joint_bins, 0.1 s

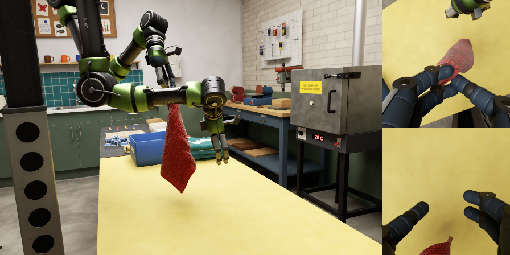R joints 33 -6 98 42 -93 78, 427 -354 963, 14 -3 -99, -39 -92 -3, 44, tips 0 -31 146, 12 30 147, -12 30 146. L joints -60 17 111 28 -105 112, 317 -223 1190, 28 -6 -96, -68 -71 -15, 0, tips 0 14 142, 12 1 145, -12 9 141. Torso joints 840. Base. Camera -111 -1113 1227, 49 86 -17, 86 -50 -4

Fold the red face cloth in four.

128 128 128 128 128 128 89 128 128 128 128 128 128 128 128 128 128 128 128 128 128 128 1 128 128 128 128 128 128 128 128 128 128 128 128 128
